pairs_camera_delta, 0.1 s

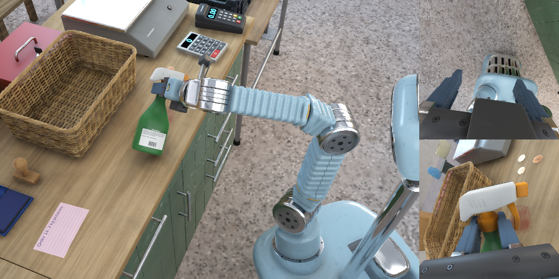R -122 -127 1104, -59 -14 80, 77 22 60, 32. L 103 439 746, -2 64 77, -41 -71 58, 94. Camera 1798, 2 -64 -77

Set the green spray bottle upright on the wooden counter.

R: position x=-4 y=-22 z=-12 rotation rx=+8.8 ry=-2.4 rz=-1.7 grip=-32 | L: position x=+0 y=+0 z=+0 rotation rx=+0.0 ry=-0.1 rz=+0.0
